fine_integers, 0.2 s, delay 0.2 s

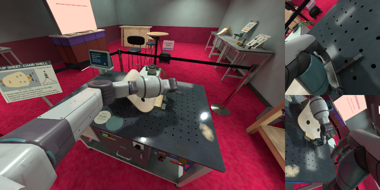R 465 -440 1224, 50 0 -87, 49 83 28, 64, tips 22 16 153, 30 100 154, 6 100 155. L 863 -32 900, 1 16 -99, -100 8 0, 49, tips 21 -11 153, 21 -105 154, 9 -56 79. Base. Head 14 40. Camera 173 21 1495, 74 19 -65, 25 -97 0
46532,-43958,122441,7768,25156,2100,6384,2160,1579,15328,2977,9985,15441,575,10022,15463,86279,-3188,90032,-20416,22196,1674,4922,2128,-1103,15317,2129,-10526,15450,870,-5606,7862,0,0,0,2506,7047

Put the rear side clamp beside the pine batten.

46544,-43955,122478,7767,25152,2101,6399,2165,1568,15326,3000,9943,15434,570,10038,15458,86258,-3189,91469,-20420,22193,1675,6077,2130,-360,15318,2124,-11288,15451,869,-5609,8580,-5,5,0,2502,7047
